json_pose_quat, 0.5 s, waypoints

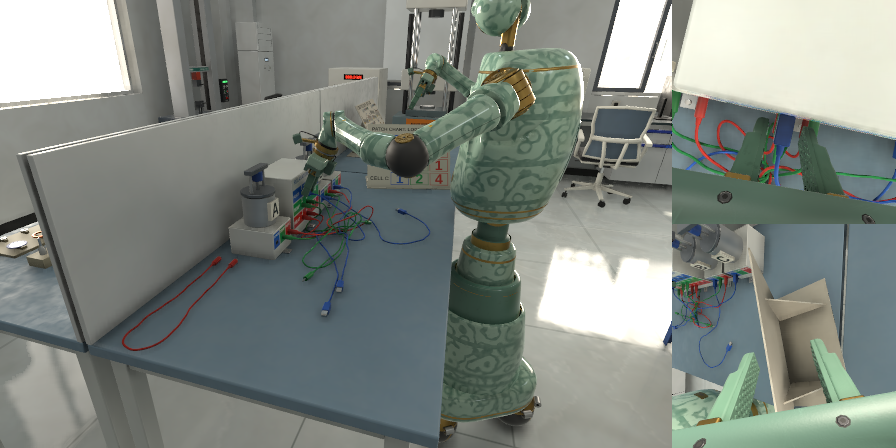R 353 -458 314, 35 55 -75, 26 -83 -49, 50. L 553 276 135, 40 1 -92, 1 -100 0, 30. Base. Camera 148 1287 499, 27 -87 -40, -95 -30 1
{"right": {"position": [0.353, -0.458, 0.314], "rotation": [0.280, -0.934, -0.074, -0.211], "gripper": 0.050}, "left": {"position": [0.553, 0.276, 0.135], "rotation": [0.003, -0.979, -0.006, -0.204], "gripper": 0.030}, "base": [0.000, 0.000, 0.000]}

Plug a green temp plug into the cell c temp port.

{"left": {"position": [0.522, 0.273, 0.169], "rotation": [-0.008, -0.979, 0.057, -0.196]}}
